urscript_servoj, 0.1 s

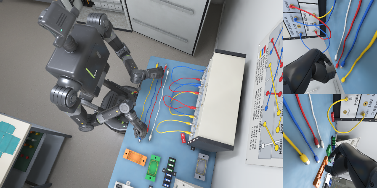R joints -3 15 -27 122 -44 -92 2, 362 -284 59, 1 -77 -64, 100 1 0, 10, tips 15 29 124, 15 64 125, 6 44 74, -10 40 66, -21 39 59. L joints 7 10 -44 115 -49 -105 9, 360 192 58, 0 77 -64, -100 0 0, 10, tips 15 -29 124, 15 -65 125, 7 -43 74, -10 -40 66, -21 -39 60. Torso joints 387. Base. Camera 529 -346 1150, -21 29 -93, 95 29 -12
servoj([-0.0449, 0.2592, -0.4684, 2.1292, -0.7746, -1.6024, 0.0335]) # right
rq_move(229) # right
set_thumb([0.015, 0.029, 0.124]) # right
set_index([0.015, 0.064, 0.125]) # right
set_middle([0.006, 0.044, 0.074]) # right
set_ring([-0.010, 0.040, 0.066]) # right
set_little([-0.021, 0.039, 0.059]) # right
servoj([0.1219, 0.1733, -0.7696, 2.0077, -0.8581, -1.8293, 0.1566]) # left
rq_move(228) # left
set_thumb([0.015, -0.029, 0.124]) # left
set_index([0.015, -0.065, 0.125]) # left
set_middle([0.007, -0.043, 0.074]) # left
set_ring([-0.010, -0.040, 0.066]) # left
set_little([-0.021, -0.039, 0.060]) # left
set_torso([0.387])
set_base([0.000, 0.000, 0.0000])

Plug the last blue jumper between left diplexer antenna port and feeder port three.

servoj([-0.0451, 0.2598, -0.4678, 2.1300, -0.7736, -1.6025, 0.0325]) # right
set_thumb([0.015, 0.029, 0.125]) # right
set_index([0.015, 0.064, 0.126]) # right
set_little([-0.021, 0.039, 0.060]) # right
servoj([0.1253, 0.1714, -0.7680, 2.0013, -0.8560, -1.8262, 0.1575]) # left
set_index([0.016, -0.064, 0.125]) # left
set_middle([0.006, -0.043, 0.074]) # left
